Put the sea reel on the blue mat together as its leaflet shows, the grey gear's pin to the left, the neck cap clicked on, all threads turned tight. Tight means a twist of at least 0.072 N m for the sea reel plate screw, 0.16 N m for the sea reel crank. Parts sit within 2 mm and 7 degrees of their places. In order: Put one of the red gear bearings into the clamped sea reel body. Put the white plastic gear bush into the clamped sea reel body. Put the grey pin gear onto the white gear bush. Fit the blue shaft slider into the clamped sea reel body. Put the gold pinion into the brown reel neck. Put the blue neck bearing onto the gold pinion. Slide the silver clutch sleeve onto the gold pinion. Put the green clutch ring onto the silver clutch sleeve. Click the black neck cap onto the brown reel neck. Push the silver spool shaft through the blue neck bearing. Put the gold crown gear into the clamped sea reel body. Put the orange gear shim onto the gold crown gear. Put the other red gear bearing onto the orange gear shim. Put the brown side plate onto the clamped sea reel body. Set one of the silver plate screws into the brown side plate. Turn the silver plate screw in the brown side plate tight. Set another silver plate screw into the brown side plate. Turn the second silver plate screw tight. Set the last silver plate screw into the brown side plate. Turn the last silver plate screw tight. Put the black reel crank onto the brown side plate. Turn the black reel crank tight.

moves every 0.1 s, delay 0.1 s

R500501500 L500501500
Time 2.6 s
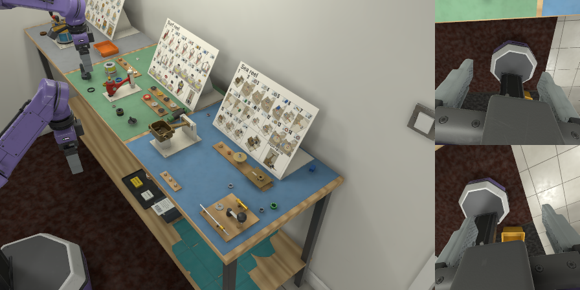C542 R396688443500600500541500409094e359659372 L377679561500600500540500409094e294625573

B502500503
B507500513
B514500526
R502502503 L501503503 B521501540
L501503504 B528501551
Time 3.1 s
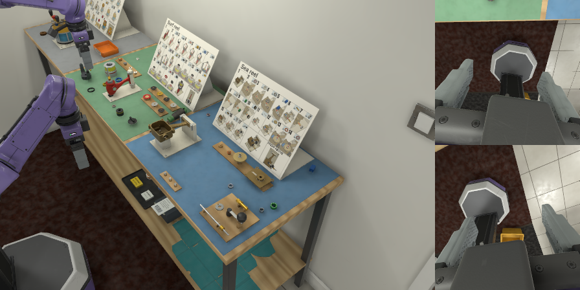C542 R402688452500600500546500411094e370659379 L376679568500600500546500411094e292625576

B534502561
B538502569
R500501502 B541503576
L499502501 B543503580
B544503581
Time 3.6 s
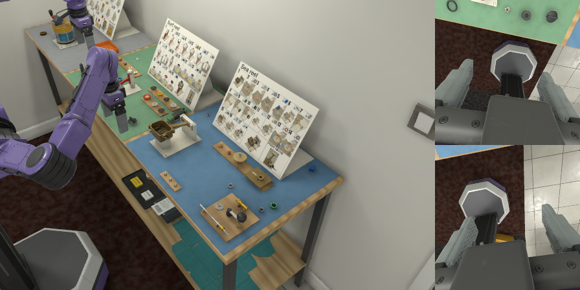C542 R421688495500600500567500426094e408659416 L366679601500600500567500425094e283625587

L498502502 B544503580
B543503578
B540503573
B536503565
L499500499 B530502555
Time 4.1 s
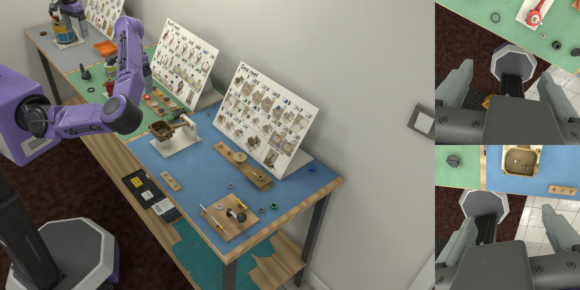C542 R428688541500600500583500444094e432659456 L348680630500600500583500444094e273625595

L500500498 B524501543
R500500497 B518501531
R500501496 B511501519
L501500498 B504501506
R500501497 L501500498 B502501491
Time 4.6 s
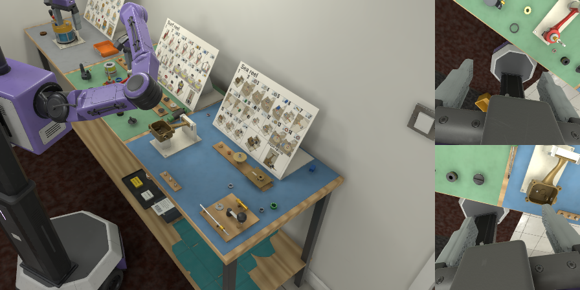C542 R427689563500600499589500455094e443659484 L338680642500600500589500455094e266625598

B505501477
R501501498 B509500462
L503502501 B513500449
B515500439
R502501499 B517500430
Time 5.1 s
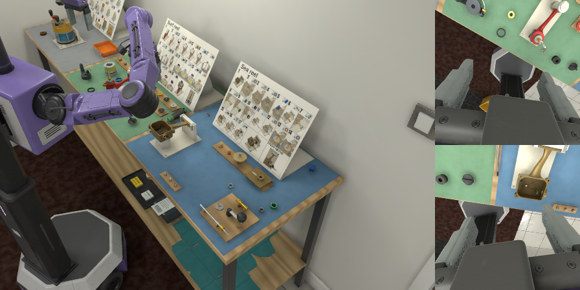C542 R436688551500600500582500443094e441659471 L358679642500600500582500443094e281625608

L501501499 B519499422
B520499418
B520499416
B520499418
B520499421
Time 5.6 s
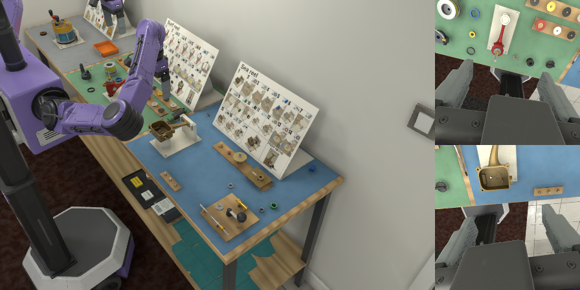C542 R448688524500600500564500423094e431659445 L398679632500600500564500423094e315625621

B518499427
B515499436
R499501500 B512499448
L498500500 B509500462
L497501501 B506500476
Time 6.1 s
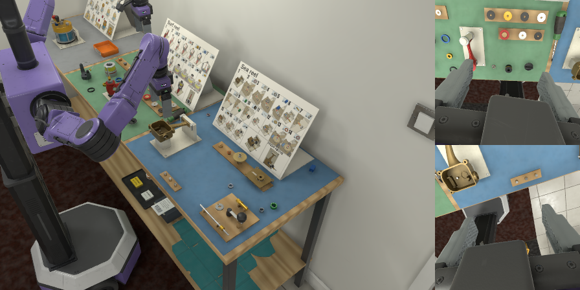C542 R452688502500600500547500412094e419659429 L425679618500600500546500411094e341625625

R499501502
L498501502
R499501502
hold
R500501500
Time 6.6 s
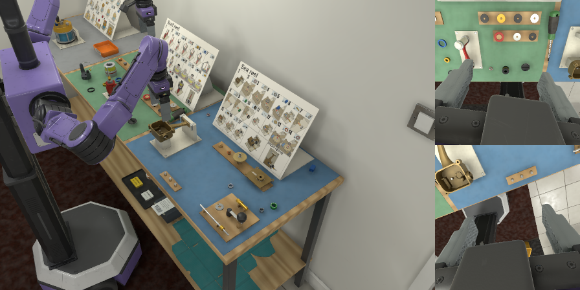C542 R452688501500600500545500411094e418659427 L427679617500600500545500411094e343625625

hold
hold
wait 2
R500501502
R501500505499499499500
R503499511498497499500
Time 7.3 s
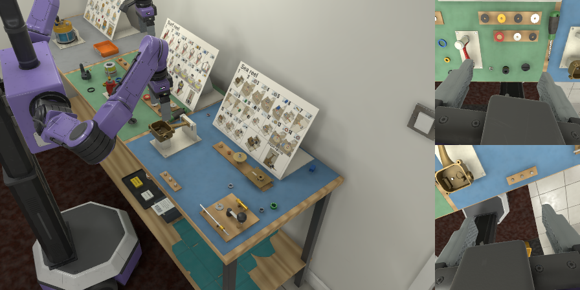C542 R452688501500600500545500411094e419658428 L427679618500600500545500411094e343625625

R504498519497495498500
R504499527496494497500
R504499534495492496500
R503501542494490496500
R501503552494487496500
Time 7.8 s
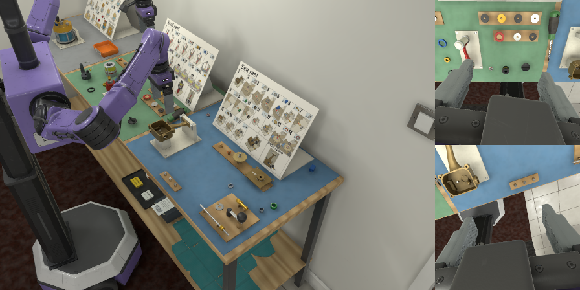C542 R453687510504600494552493415094e422651436 L427679617500600500545500411094e343625625

R497508561495485495500
R491513570496482496500
R484519576496480497500
R475525582497477498500
R465531585498475499500
